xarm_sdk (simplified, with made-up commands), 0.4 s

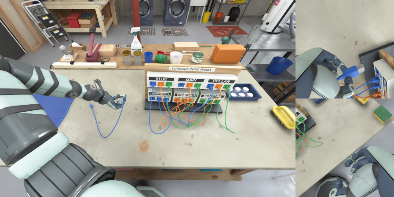R 464 -332 347, -20 80 -57, 58 -38 -72, 20, tips 14 17 90, 14 62 92, 5 37 62, -8 34 56. L 436 371 163, 83 -52 -20, 21 -3 98, 4, tips 13 -27 91, 15 -48 92, 5 -38 53, -8 -36 47. Base. Head 31 49. Camera 120 40 678, 56 34 -75, 52 -86 0
right.set_servo_cartesian([464.2, -331.8, 347.5, -128.4, -22.8, 31.1])
right.set_gripper_position(209)
right.move_thumb(13.8, 16.9, 90.2)
right.move_index(13.7, 61.8, 91.7)
right.move_middle(5.4, 36.8, 62.2)
right.move_ring(-8.1, 33.8, 55.7)
left.set_servo_cartesian([435.9, 370.8, 163.5, 101.5, 4.8, 59.1])
left.set_gripper_position(37)
left.move_thumb(13.1, -26.6, 90.5)
left.move_index(15.3, -47.6, 92.4)
left.move_middle(5.3, -37.9, 52.9)
left.move_ring(-8.3, -36.1, 46.5)
base.move(0.0, 0.0, 0.0)
head.move(31.1, 48.8)

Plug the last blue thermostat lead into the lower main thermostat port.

right.set_servo_cartesian([463.9, -331.3, 347.7, -128.4, -22.9, 31.1])
right.set_gripper_position(208)
right.move_thumb(13.8, 16.7, 90.2)
right.move_index(13.9, 61.5, 91.9)
right.move_middle(5.4, 36.8, 61.5)
right.move_ring(-8.1, 33.8, 55.8)
left.set_servo_cartesian([455.2, 357.6, 143.0, 93.4, 6.3, 54.9])
left.set_gripper_position(0)
left.move_thumb(16.1, -44.3, 80.7)
left.move_index(19.2, -31.5, 81.0)
left.move_ring(-8.2, -36.2, 46.5)
base.move(-0.1, -0.1, 0.0)
head.move(31.0, 48.8)
